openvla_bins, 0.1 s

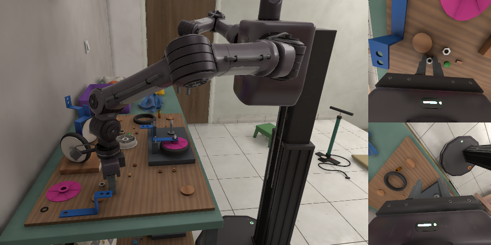R -3 -151 1214, -2 92 40, 89 20 -40, 41. L -225 204 783, -2 92 40, -37 -38 85, 16. Base. Camera 531, 2 -92 -40

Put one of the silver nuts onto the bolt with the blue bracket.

128 128 128 128 128 128 94 128 126 127 128 128 128 1 128 128 128
